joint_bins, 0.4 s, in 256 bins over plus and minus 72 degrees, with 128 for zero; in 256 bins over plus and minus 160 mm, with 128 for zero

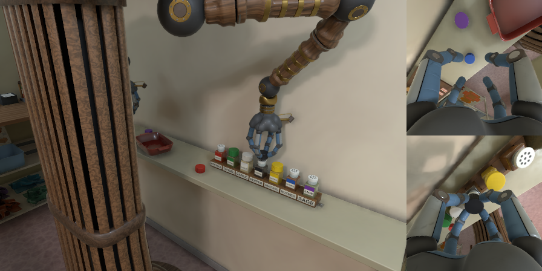R joints 51 98 -136 120 71 -47 -109, 506 -301 1009, -1 -1 -100, -100 -5 1, 40, tips 0 -30 178, 30 -1 178, 0 30 178, -30 0 178. L joints -75 -55 81 115 55 -97 100, 441 560 1035, 1 0 -100, 0 -100 0, 75, tips 0 47 179, 47 0 179, 0 -47 179, -47 0 179. Torso joints 575. Base. Camera -485 -783 1531, 71 59 -39, 64 -77 1

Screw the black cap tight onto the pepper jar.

131 120 130 124 123 123 126 33 128 128 128 128 128 128 128 128 128 128 128 128 128 128 128 128 128 128 128 98 128 128 128 128 128 128 128 128 128 128 128 128 127 128 128 128
